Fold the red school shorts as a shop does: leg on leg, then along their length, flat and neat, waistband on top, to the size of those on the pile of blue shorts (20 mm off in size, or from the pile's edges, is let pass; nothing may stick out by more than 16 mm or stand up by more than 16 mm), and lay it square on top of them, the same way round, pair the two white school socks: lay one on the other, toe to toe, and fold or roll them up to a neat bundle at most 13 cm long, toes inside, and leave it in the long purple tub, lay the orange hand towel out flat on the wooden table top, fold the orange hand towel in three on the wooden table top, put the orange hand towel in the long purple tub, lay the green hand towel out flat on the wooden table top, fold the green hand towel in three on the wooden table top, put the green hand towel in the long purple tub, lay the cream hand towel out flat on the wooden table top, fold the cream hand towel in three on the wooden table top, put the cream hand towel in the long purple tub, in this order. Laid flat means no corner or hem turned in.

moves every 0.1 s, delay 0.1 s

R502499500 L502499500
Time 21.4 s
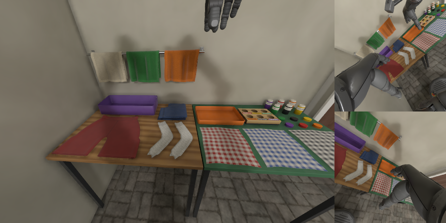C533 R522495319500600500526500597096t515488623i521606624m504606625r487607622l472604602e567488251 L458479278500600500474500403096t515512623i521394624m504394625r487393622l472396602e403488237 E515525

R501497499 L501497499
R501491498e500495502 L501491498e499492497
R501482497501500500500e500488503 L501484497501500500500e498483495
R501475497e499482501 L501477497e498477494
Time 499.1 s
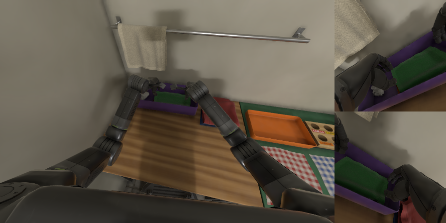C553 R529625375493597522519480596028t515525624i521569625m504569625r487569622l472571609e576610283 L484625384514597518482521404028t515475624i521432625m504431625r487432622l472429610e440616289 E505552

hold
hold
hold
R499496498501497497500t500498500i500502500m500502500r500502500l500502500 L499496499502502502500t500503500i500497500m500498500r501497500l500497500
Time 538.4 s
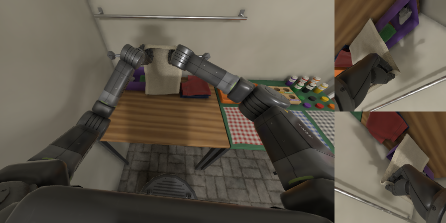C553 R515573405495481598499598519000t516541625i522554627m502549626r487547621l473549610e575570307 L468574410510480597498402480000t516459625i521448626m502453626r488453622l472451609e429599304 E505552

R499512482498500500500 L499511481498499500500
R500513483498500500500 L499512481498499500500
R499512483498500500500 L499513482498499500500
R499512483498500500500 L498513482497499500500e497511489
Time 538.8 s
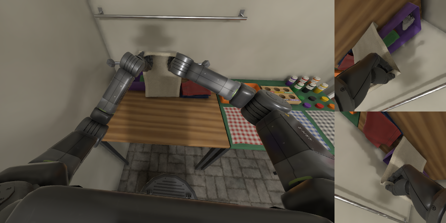C553 R514578398495484599499599516000t516541625i522554627m502549626r487547621l473549610e577573306 L468580403508483598499402483000t516459625i521448626m502453626r488453622l472451609e426603300 E505552

R499512482497500500500 L498512482e497511489
R499512481497500500500 L499512482497500500500e496510489
R499512481498500500500 L499513482497499500500e495509490
R499513481498500500500 L498512481497499500500e495509489
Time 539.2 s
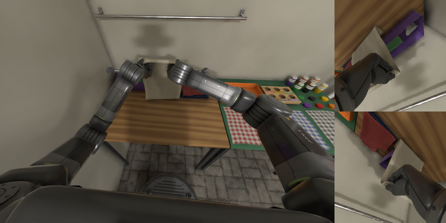C553 R514584391495488599499599512000t516542625i522554627m502549626r487547621l473549610e580576304 L467586396508487599499401487000t516459625i521448626m502453626r488453622l472451609e424607295 E505552

R499514481497500500500 L498513481497499501500e495510488
R499513481497500500500 L498513481
R499513481497500500500 L499513481498499500500
R499513481498500500500 L499513480497499500500
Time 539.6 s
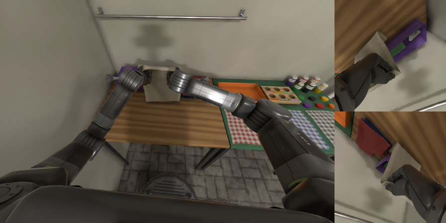C553 R513590383495491599499600509000t516542625i522554627m502549626r487547621l473549610e581580302 L466592388507490599500400490000t516459625i521448626m502453626r488453622l472451609e422611290 E505552

R499514480497500500500 L498513480497499500500
R498515480497500499500 L498514480497499500500
R498514480497500499500 L498515480497499500500
R499514480497500500500 L499515480497499500500
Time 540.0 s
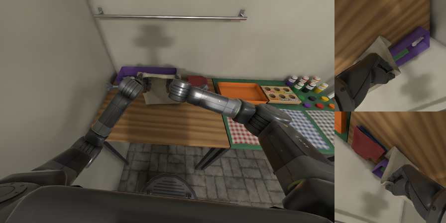C553 R512597376494495600500600505000t516542625i522554627m502549626r487547621l473549610e582583301 L465598381505494600500400494000t516459625i521448626m502453626r488453622l472451609e420615285 E505552

R499514480497500500500 L499515481497499500500e498509486
R499515481497500500500 L499514481497499500500e499509486
R499515481497501500500 L498514480496499500500e498508485
R499514481497501500500 L498514480497499500500
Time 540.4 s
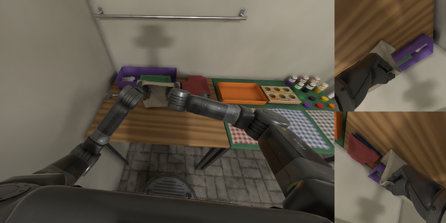C553 R511603368494500600500600500000t516542625i522554627m502549626r487547621l473549610e583587299 L464605373504499600500400499000t516459625i521448626m502453626r488453622l472451609e418618279 E505552

R498515480497500500500 L498514481497499500500
R498515480497500500500 L499515481497499500500
R499514481497500500500 L499515481497499500500
R499515481497500500500 L498515481497499501500
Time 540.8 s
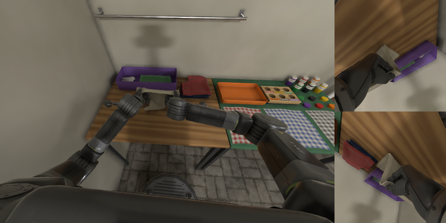C553 R510610360495504600500600496000t516542625i522554627m502549626r487547621l473549610e583591297 L464611365503503600500400503000t516459625i521448626m502453626r488453622l472451609e416620272 E505552

R499515482497500500500 L498514481497499500500
R499515481497500500500 L499515481496499500500
R499514482497500500500 L499515482496500500500
R499514482497500500500 L498515483497500500500
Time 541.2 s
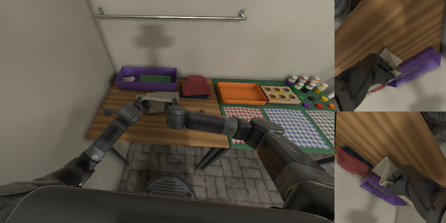C553 R510616354495508600501600492000t516542625i522554627m502549626r487547621l473549610e583593295 L463617359502508600500400508000t516459625i521448626m502453626r488453622l472451609e415622268 E505552

R499514483497500500500 L498515483497500500500
R499514483497500500500 L498514483497500500500e498504484
R499515483497500500500 L499514484497500500500
R499514483497500500500 L499514484497500500500
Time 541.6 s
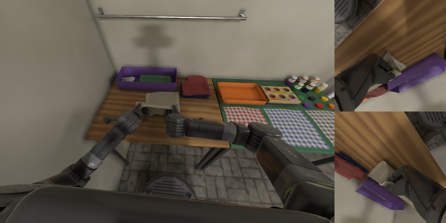C553 R509623346495513599501599487000t516542625i522554627m502549626r487547621l473549610e583598292 L462625351502513599500401513000t516459625i521448626m502453626r488453622l472451609e412623260 E505552

R499513484497500500500 L499514484497500500500
R499513485497500500500 L499514485497500500500
R499513485498500500500 L499513485497499500500
R499514485498500500500 L499513486497499500500
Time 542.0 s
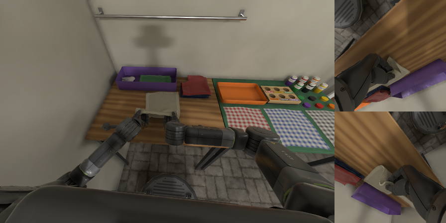C553 R508628341495516599501599484000t516542625i522554627m502549626r487547621l473549610e582600291 L462630345502516599500401516000t516459625i521448626m502453626r488453622l472451609e410623256 E505552

R499513486497500500500 L499513486497500500500
R500512488497500500500 L499513486
R500513488498500500500 L499512487498500500500
R500513488498500500500 L499511487498500500500
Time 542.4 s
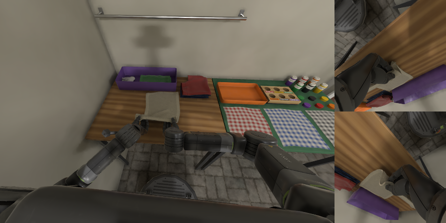C553 R508634335495520598501598480000t516542625i522554627m502549626r487547621l473549610e582603288 L461636340502520598500402520000t516459625i521447626m502453626r488453622l472451609e409623251 E505552

R499512488498500500500 L499511488497500501500
R499511489498500500500 L499511488e499500487
R500512490498500500500 L499511488498500500500
R500512491498500500500 L499510489
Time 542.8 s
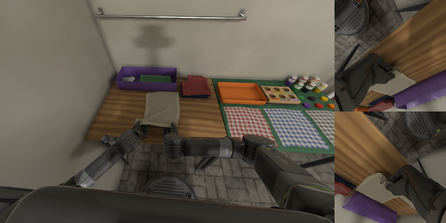C553 R507640330495522597501597478000t516542625i522554627m502549626r487547621l473549610e581606285 L460642334502523597501403523000t516459625i521447626m502453626r488453622l472451609e407623244 E505552

R500511491498500500500 L499509490498500500500
R500510491 L499509490
R500510492499500500500 L500509490498500500500
R500510492498500500500 L500509491
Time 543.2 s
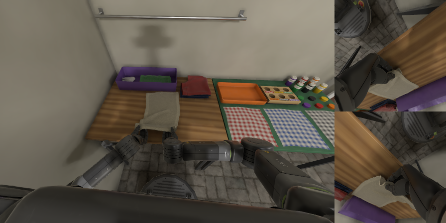C553 R507644326495524597501597476000t516542625i522554627m502549626r487547621l473549610e581608284 L460645330502525597501403525000t516459625i521447626m502452626r488453622l472451609e406623242 E505552

R500509493 L499508492
R500509494 L499507492499500500500
R500508494499500500500 L499506493
R500507494 L500506493499500500500
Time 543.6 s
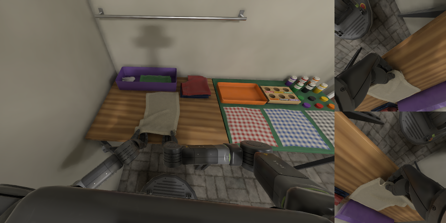C553 R506649323495526596501597474000t516542625i522554627m502549626r487547621l473549610e581610282 L459649326502526596500404526000t516459625i521447626m502452626r488453622l472451609e404622238 E505552

R501507495499500500500 L500506494
R501504497499500500500
L500501499
L500500500499500500500
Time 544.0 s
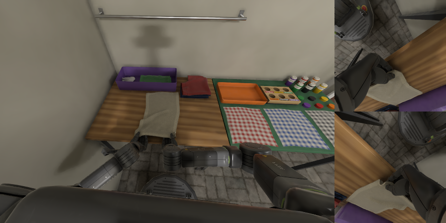C553 R506651321495527596502596473000t516542625i522554627m502549626r487547621l473549610e581611281 L459651324502527596500404527000t516459625i521447626m502452626r488453622l472451609e404622237 E505552

hold
hold
R501500501
R501499501 L501498500
R501496502 L501495500
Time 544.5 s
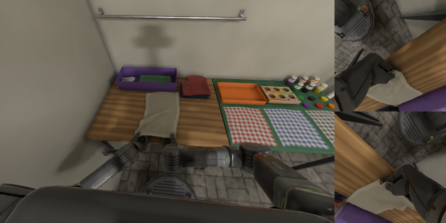C553 R506652321495527596502596473000t516542625i522554627m502549626r487547621l473549610e581611281 L459652324502528596500404528000t516459625i521447626m502452626r488453622l472451609e404622237 E505552

R501492502501500500500 L501491500501500500500
R501490503 L500489501
R501489503501500500500 L500488500501500500500
R501489503501500500500 L500487500502500500500
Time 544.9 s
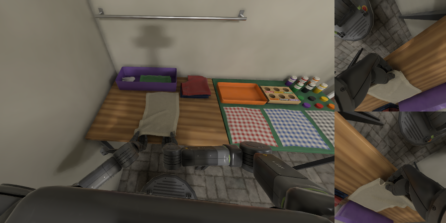C553 R506648322495526596502596474000t516542625i522554627m502549626r487547621l473549610e581610282 L459648324502527596500404527000t516459625i521447626m502452626r488453622l472451609e404621237 E505552

R502490502501500501500 L501488499e503502498
R502491501501500501500 L501489499e503502498
R502492501 L501490498501499500500e502501499
R501493501501500500500 L500492498e500499500
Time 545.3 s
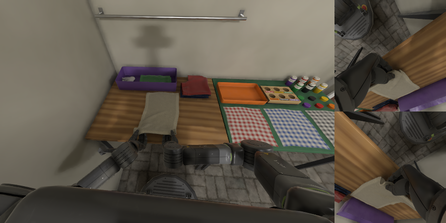C553 R507644323494525597501597475000t516542625i522554627m502549626r487547621l473549610e581609283 L459643323502525597500403525000t516459625i521447626m502452626r488453622l472451609e404622237 E505552

R501495501 L501495497e500500499
R502498500 L501498496e500500497
R502501499 L501501495
R502505497499500500500 L501505493499500500500
